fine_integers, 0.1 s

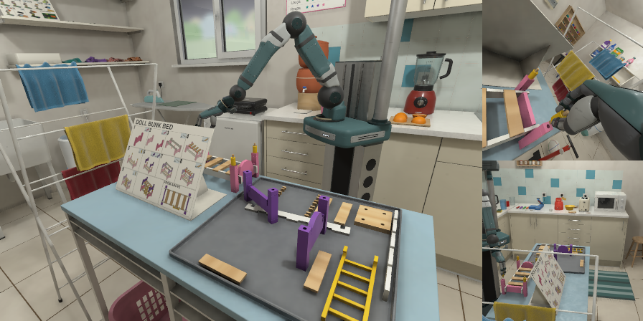R 616 -175 159, 23 -10 -97, 92 -29 25, 11, tips 15 35 124, 21 60 125, 4 61 126. Base. Camera 850 930 462, -32 -87 -37, -93 36 -4
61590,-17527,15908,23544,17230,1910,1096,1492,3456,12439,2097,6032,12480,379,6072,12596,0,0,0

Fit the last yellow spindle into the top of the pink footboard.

61635,-18140,15204,23511,17059,1924,0,1456,4336,12168,2063,5639,12355,411,5672,12456,0,1,-1
